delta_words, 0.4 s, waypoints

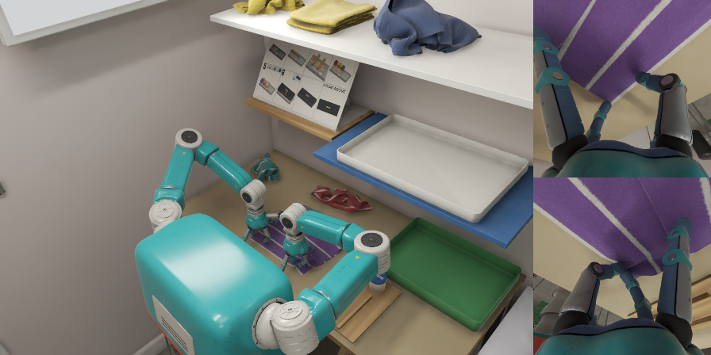R 8 1131 1030, 0 100 0, 68 0 -73, 0, tips 0 -6 121, 82 0 119, 0 4 120, -85 0 117. L -123 1130 1166, 0 100 -1, 69 0 -73, 52, tips 0 33 123, 96 0 109, 0 -33 123, -95 0 110. Base. Camera 1153, -5 59 80, 100 8 0

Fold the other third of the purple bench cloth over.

R left 1 up 3 away 2 tipaway 0t500513492i503500498m500484490r499500500 L right 3 near 5 tipaway 0 open 1t500500500i500500500m500500500r498500498
